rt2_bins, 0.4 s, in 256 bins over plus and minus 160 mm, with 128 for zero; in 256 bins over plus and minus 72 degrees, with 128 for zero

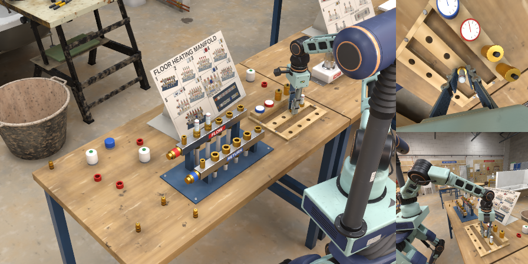R 597 -167 35, 0 0 -100, 97 -22 0, 25. Base. Camera -743 958 1253, 70 -36 -62, -46 -89 0

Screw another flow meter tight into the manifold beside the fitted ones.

0 128 128 134 128 128 128 254 128 128 128
